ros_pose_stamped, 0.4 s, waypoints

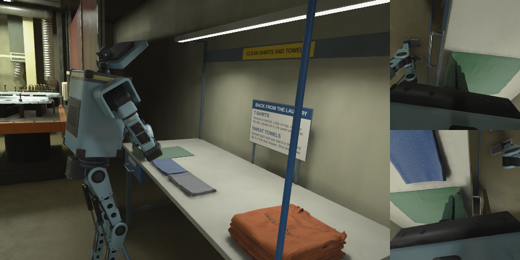R 299 28 872, 29 15 -94, -95 13 -27, 3. L 331 291 878, 27 -11 -96, 95 -13 29, 2. Base. Camera -528 -1572 1404, 60 77 -20, 79 -61 6
right_pose: {position: {x: 0.2986, y: 0.0278, z: 0.8717}, orientation: {x: -0.657, y: 0.736, z: -0.043, w: 0.161}}
right_gripper: {position: 0.0032}
left_pose: {position: {x: 0.3308, y: 0.2913, z: 0.8776}, orientation: {x: 0.750, y: 0.645, z: 0.068, w: 0.131}}
left_gripper: {position: 0.0021}
base: {forward: 0.0000, left: 0.0000, turn_left: 0.000}

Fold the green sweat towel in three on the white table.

right_pose: {position: {x: 0.2540, y: 0.0336, z: 0.8430}, orientation: {x: -0.657, y: 0.745, z: 0.002, w: 0.118}}
right_gripper: {position: 0.0060}
left_pose: {position: {x: 0.2853, y: 0.2976, z: 0.8490}, orientation: {x: 0.754, y: 0.651, z: 0.027, w: 0.082}}
left_gripper: {position: 0.0000}
base: {forward: 0.0000, left: 0.0001, turn_left: 0.000}
